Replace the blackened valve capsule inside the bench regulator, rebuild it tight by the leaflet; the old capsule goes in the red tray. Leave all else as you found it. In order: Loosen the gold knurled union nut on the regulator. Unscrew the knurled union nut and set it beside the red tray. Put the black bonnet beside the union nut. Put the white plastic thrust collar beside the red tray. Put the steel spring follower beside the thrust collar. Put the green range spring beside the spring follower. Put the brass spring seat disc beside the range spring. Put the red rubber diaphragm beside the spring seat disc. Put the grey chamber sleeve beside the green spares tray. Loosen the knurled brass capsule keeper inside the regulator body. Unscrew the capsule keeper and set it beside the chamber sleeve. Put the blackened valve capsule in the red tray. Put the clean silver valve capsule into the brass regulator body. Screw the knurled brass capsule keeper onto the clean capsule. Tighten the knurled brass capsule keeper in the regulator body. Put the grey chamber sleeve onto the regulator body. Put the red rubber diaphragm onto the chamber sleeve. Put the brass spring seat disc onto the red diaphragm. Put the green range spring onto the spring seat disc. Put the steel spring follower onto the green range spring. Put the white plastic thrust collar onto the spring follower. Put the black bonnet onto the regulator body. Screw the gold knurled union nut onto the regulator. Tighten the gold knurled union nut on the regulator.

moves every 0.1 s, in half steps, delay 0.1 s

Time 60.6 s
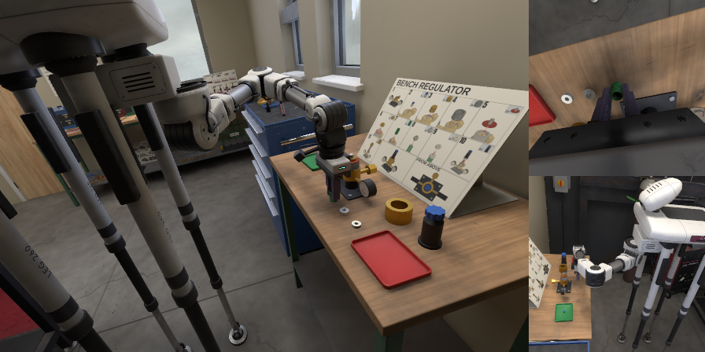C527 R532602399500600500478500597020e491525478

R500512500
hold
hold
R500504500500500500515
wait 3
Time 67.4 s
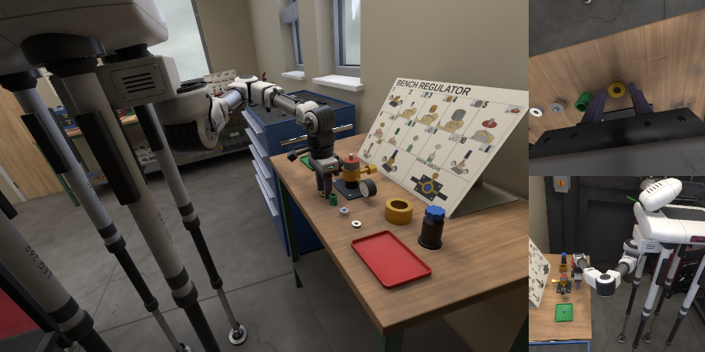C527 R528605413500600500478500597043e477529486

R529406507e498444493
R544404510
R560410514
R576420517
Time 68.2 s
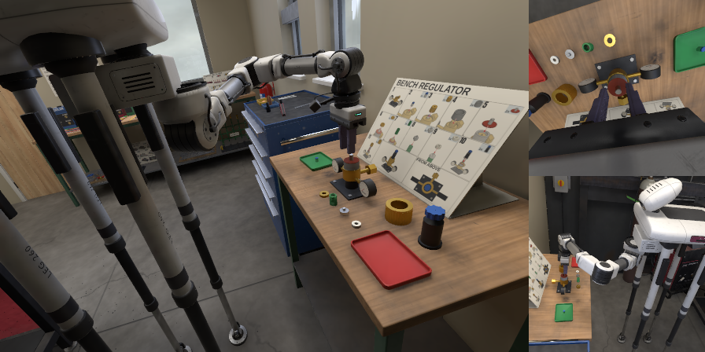C527 R549575417500600500478500598032e484516481

R503502500
hold
hold
R500514500
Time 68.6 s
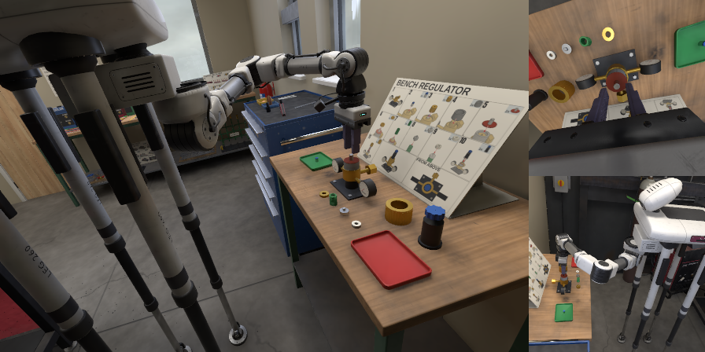C527 R551576418500600500478500597032e485516480

R500526500
R500530500
R500528500
R500518500
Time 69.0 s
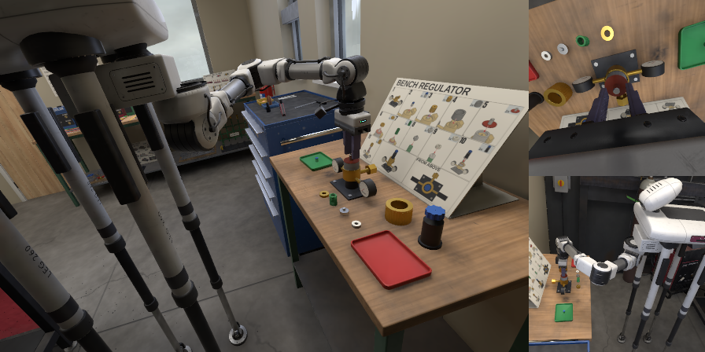C527 R551581418500600500478500597032e485518480

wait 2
R500498500500500500469
hold
R500500500
hold
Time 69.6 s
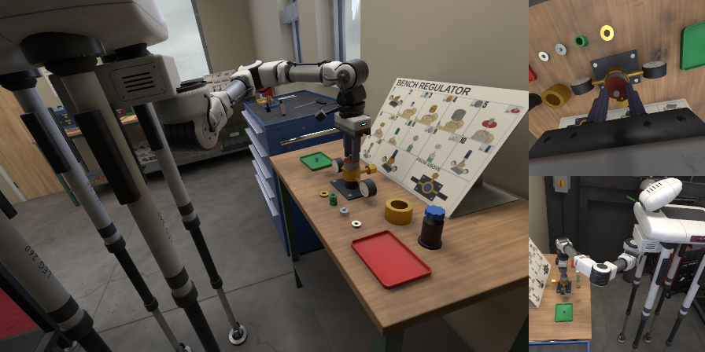C527 R551582418500600500478500597025e485519481

hold
hold
R500498500
R500482500
R493468502
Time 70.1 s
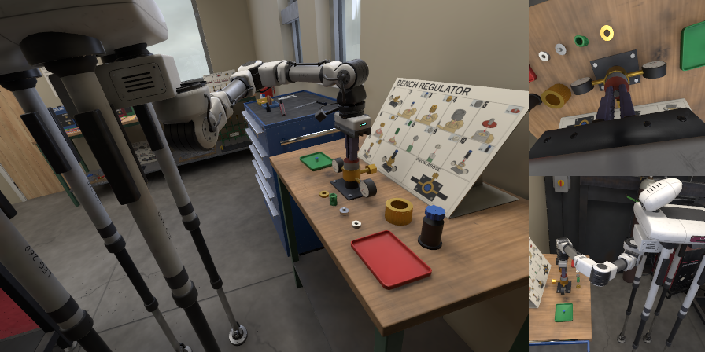C527 R551582418500600500478500597011e485519481

R461476513
R425496527e428490527
R413526532
R417554530
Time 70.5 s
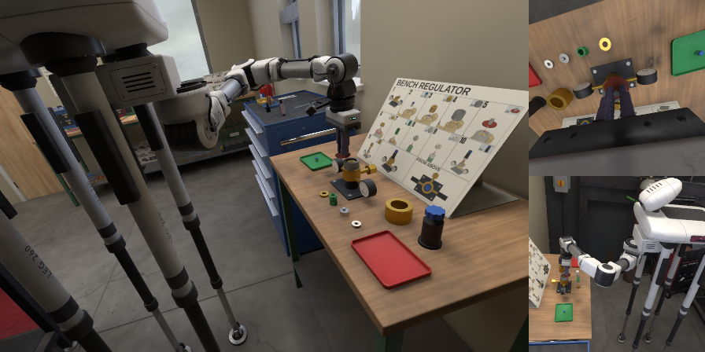C527 R543578421501600500478500597011e477517484

R429578525
R446588519e449538518
R467584510e475536510
R483574507e492536506
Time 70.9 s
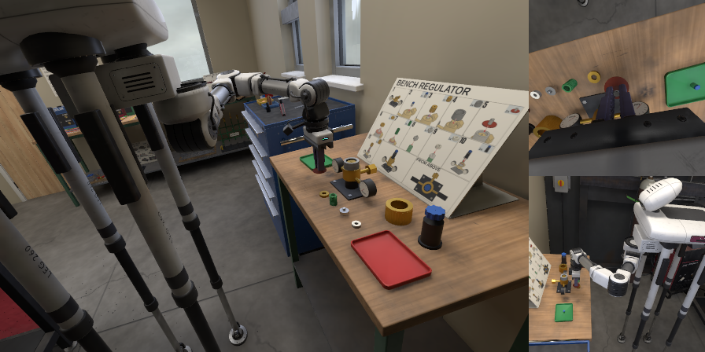C527 R527593426500600500478500597011e462524489

R495552503e500526503
R499530501e501514501
R500512500
hold
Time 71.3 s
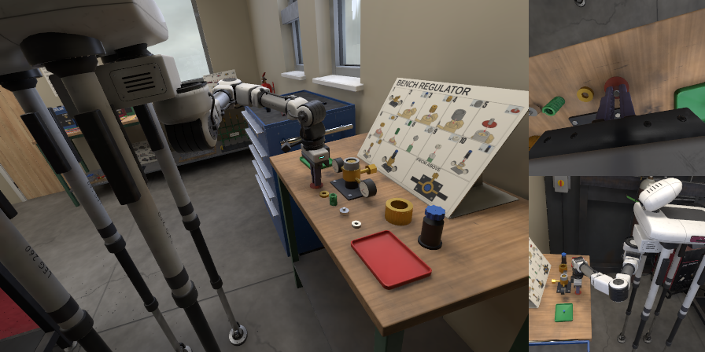C527 R525605427500600500478500597011e461530490

hold
R500504500500500500515
hold
hold
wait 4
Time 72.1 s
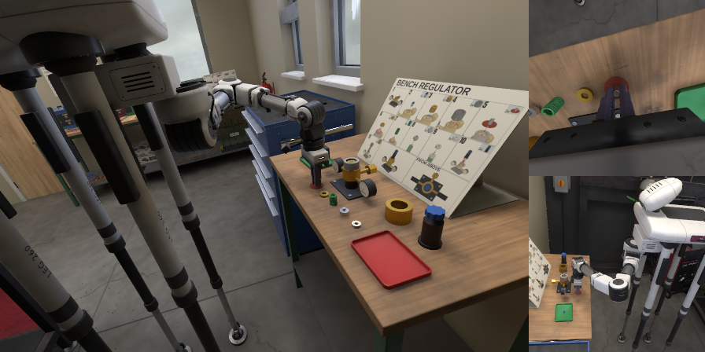C527 R525605427500600500478500597016e461530490

hold
R500494500
R500476500
R504454498500500500538
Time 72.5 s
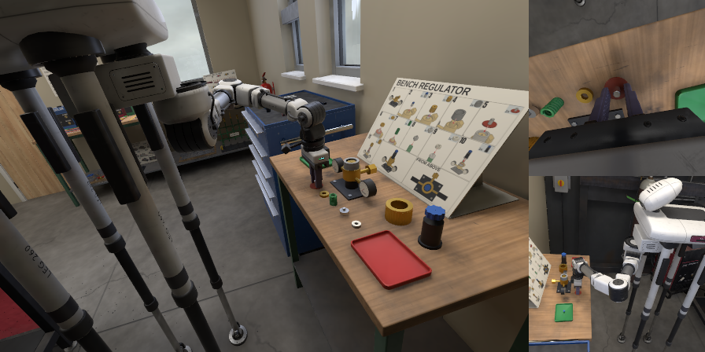C527 R525605427500600500478500597026e461530490

R517432493
R535422488e528458490
R556426480
R569436474
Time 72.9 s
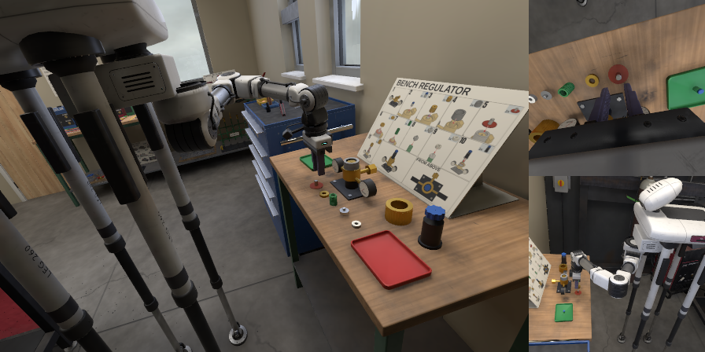C527 R529592426501600500478500597033e464524489

R578450473
R579464472
R564484477e561490474
R543500485e541496481
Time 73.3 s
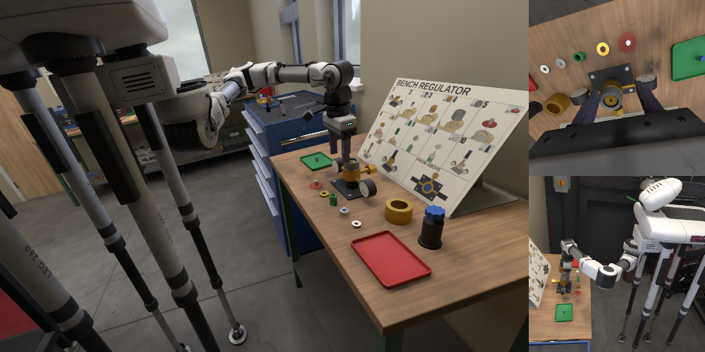C527 R545581420500600500478500597064e480519483

R522504493e519498490
hold
hold
hold
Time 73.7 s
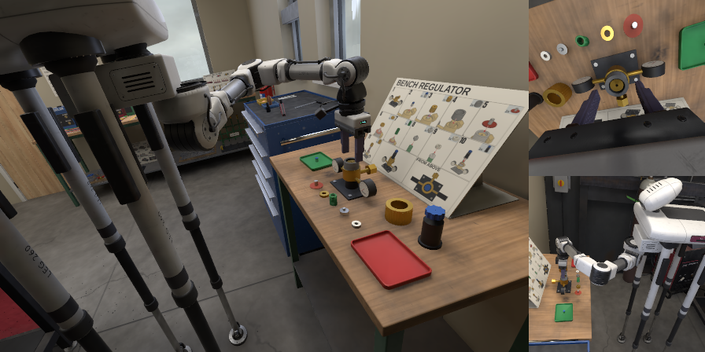C527 R551581418500600500478500597064e485518480

R500514500
R500526500
R500530500
R500528500
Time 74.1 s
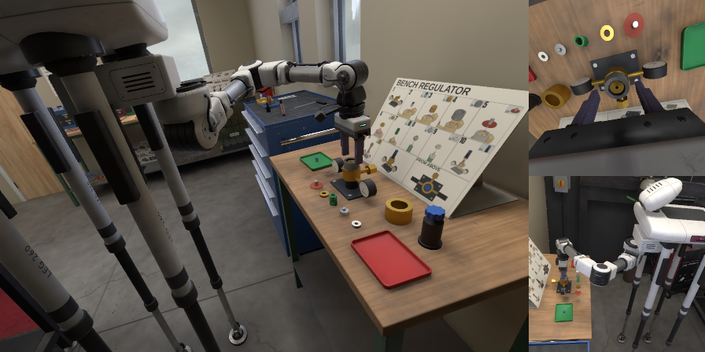C527 R551583418500600500478500597064e485520481

R500516500
R500504500
hold
R499500501500500500460
R500500500500500500460
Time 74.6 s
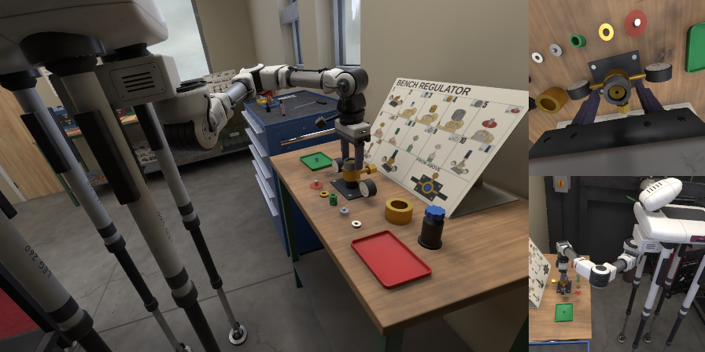C527 R551587418500600500478500597064e486522481

R500500500500500500460
hold
R500500500500500500460
R500500500500500500460
R500500500500500500490
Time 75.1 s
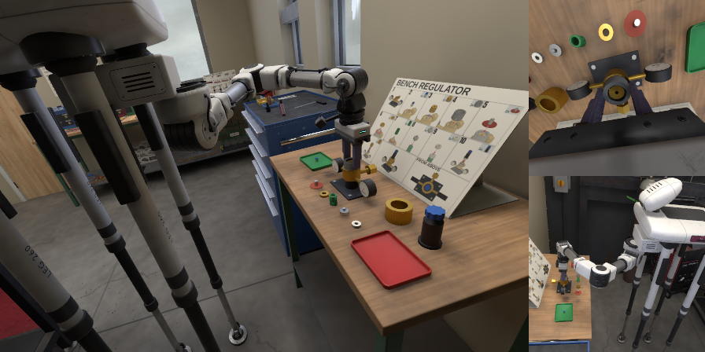C527 R551587418500600500478500597043e486522481

R500500500500500500490
R500482500500500500490
R500448500
R482444514e475468504
R454478537
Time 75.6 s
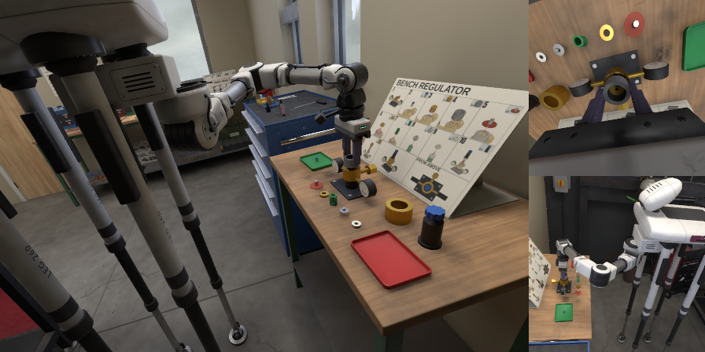C527 R551582418501600500478500597043e485520481

R432512555
R425532559
R427542558e405520528
R428548556e408522519
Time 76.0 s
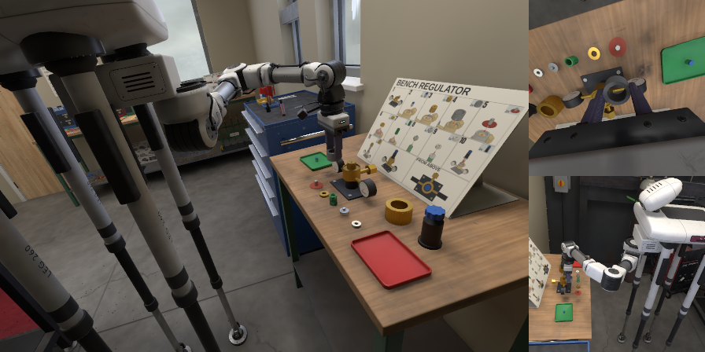C527 R538582428501600500478500597043e468520487

R431552556e406524515
R434556553e408528509
R444558544e424528504
R459558531e448530501
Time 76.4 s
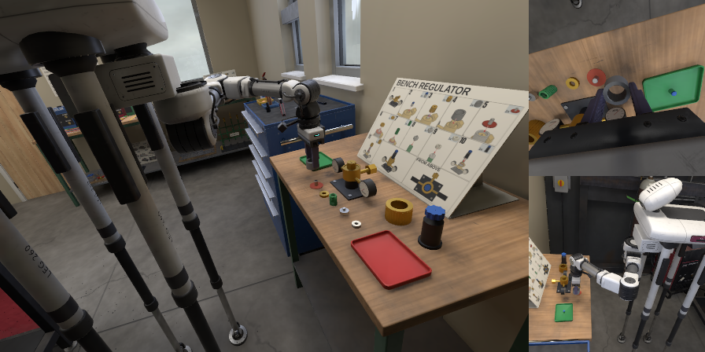C527 R523594440501600500478500597043e448526490

R477548517e473522500
R491534508
R499518501
R500506500
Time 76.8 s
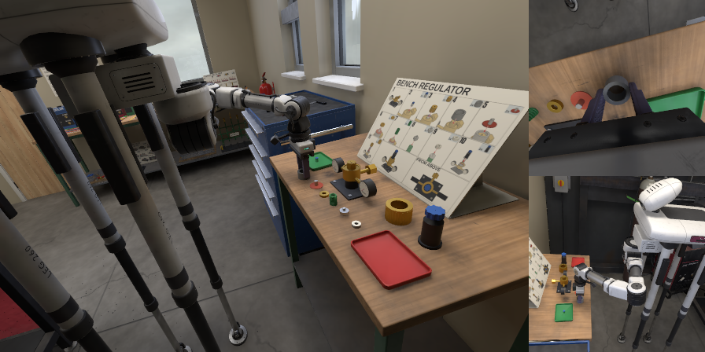C527 R517604445500600500478500598043e440531491

hold
hold
R500504500500500500515
hold
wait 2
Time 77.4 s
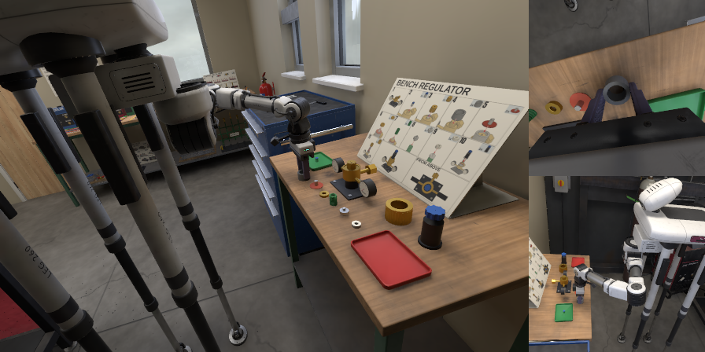C527 R517604445500600500478500598043e440531491

hold
hold
R501486501
R501464501
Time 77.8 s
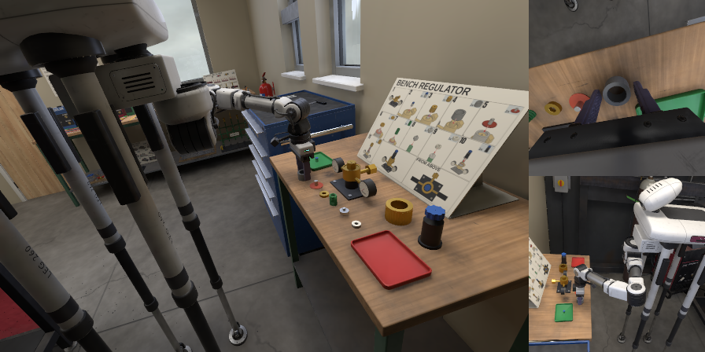C527 R517605445500600500478500598058e440531491

R512448489500500500488
R534440471
R556442456e578466497
R568450448e596468492
